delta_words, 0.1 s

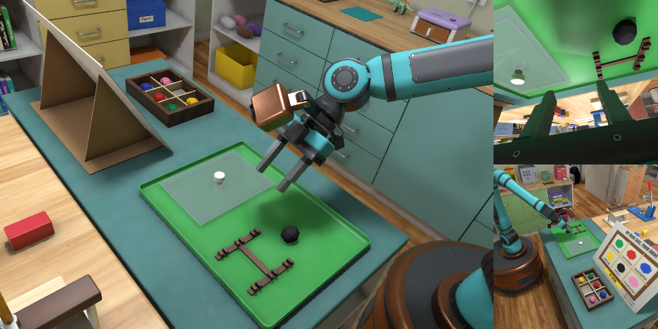R 112 501 578, -54 75 -39, 59 1 -80, 54. Base. Camera 600, 8 63 77, 99 -12 0

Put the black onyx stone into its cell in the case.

R right 34 down 16 near 58 tipaway 1 ccw 9 tipright 3
